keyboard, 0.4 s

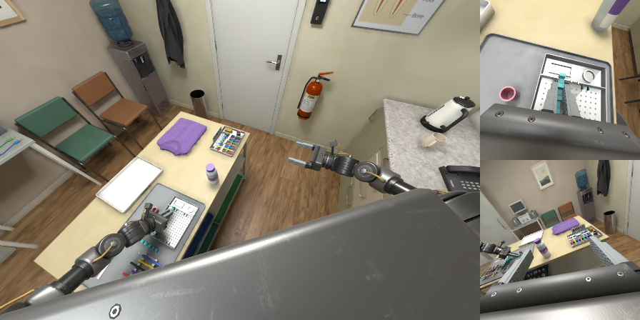R 252 584 441, -87 16 48, 50 15 86, 110. L -361 828 238, 27 74 61, 92 0 -40, 11. Base. Camera 882, 0 83 56, 100 0 0

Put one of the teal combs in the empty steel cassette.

L> f7 s2 j1 x11
